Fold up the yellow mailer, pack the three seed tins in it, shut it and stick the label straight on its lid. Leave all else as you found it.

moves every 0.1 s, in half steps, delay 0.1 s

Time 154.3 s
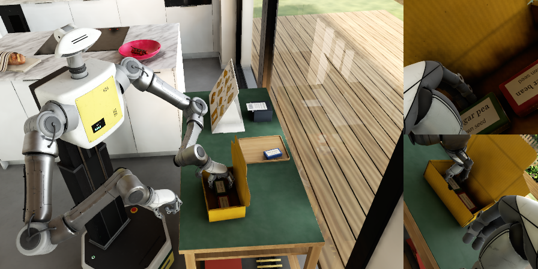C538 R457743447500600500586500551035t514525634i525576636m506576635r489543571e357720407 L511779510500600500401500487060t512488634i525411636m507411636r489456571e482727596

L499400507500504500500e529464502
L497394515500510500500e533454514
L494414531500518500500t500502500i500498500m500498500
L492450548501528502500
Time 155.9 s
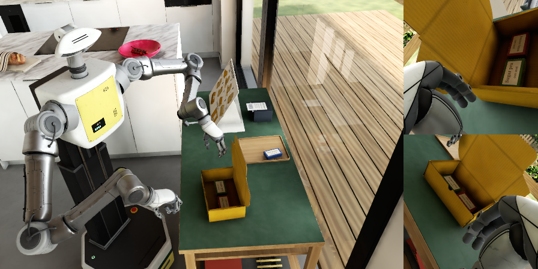C538 R457743447500600500586500551035t514525634i525576636m506576635r489543571e357720407 L505755548500600500425500566064t512489634i525409636m507409636r489457572e478689652

L547504552501532502500
L580504538498524501500
L601504526498516501500
L607504521500514500500
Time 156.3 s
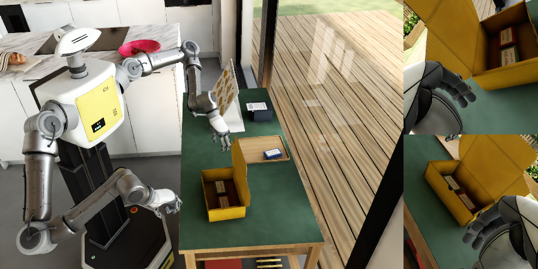C538 R457743447500600500586500551035t514525634i525576636m506576635r489543571e357720407 L514756558500600500443500582064t512489634i525409636m507409636r489457572e476675658

L607506521500514500500e537468464
L605506520499512498500e543474454
L606504519501512497500e543480449
L605504520502512499500e543494445
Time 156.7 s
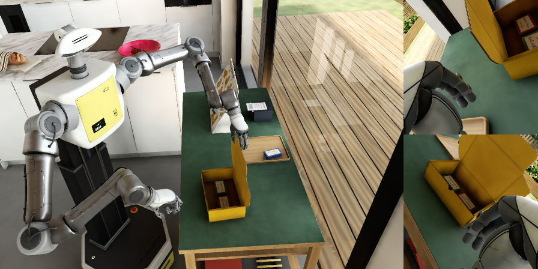C538 R457743447500600500586500551035t514525634i525576636m506576635r489543571e357720407 L535758562499600500451500587064t512489634i525409636m507409636r489457572e483669651

L605504520502512499500e542514440
L605504517502514499500e537538439
L604504516501514497500e538550429
L603506516499514498500
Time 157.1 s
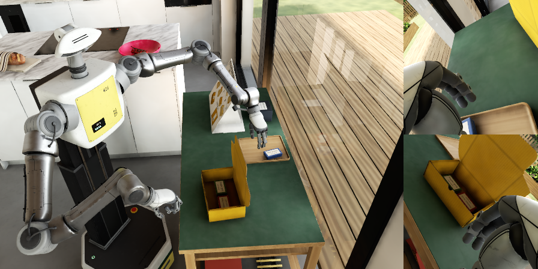C538 R457743447500600500586500551035t514525634i525576636m506576635r489543571e357720407 L562759567500600500461500592064t512489634i525409636m507409636r489457572e491671639

L596504518502512499500
L582504516502510499500
L559502511502508499500
L525502504
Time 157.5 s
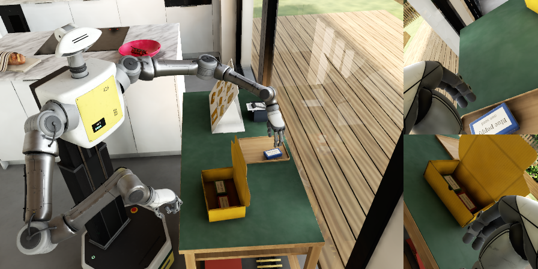C538 R457743447500600500586500551035t514525634i525576636m506576635r489543571e357720407 L583761570499600499470501595064t512489634i525409636m507409636r489457572e499682619

hold
hold
hold
hold
